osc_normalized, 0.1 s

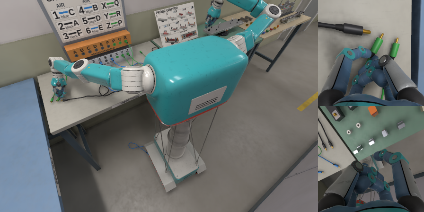R 400 -405 1118, 19 7 -98, -92 -33 -20, 0, tips 0 18 96, 15 0 123, 0 -16 67, -15 0 123. L 460 666 850, -37 34 -86, -63 59 50, 0, tips 0 -17 96, 8 0 120, 0 16 68, -8 0 120. Base. Camera -424 404 1597, 55 -29 -78, -45 -89 1

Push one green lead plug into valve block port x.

[0.000, 0.000, 0.000, 0.000, 0.000, 0.000, 1.00, 0.000, 0.000, 0.000, 0.000, 0.000, 0.000, 0.000, 0.000, 0.000, 0.000, 0.000, 0.000, 0.000, 0.000, 0.000, 0.000, 0.000, 0.000, 1.00, 0.000, 0.000, 0.000, 0.000, 0.000, 0.000, 0.000, 0.000, 0.000, 0.000, 0.000, 0.000, 0.000, 0.000, 0.000]
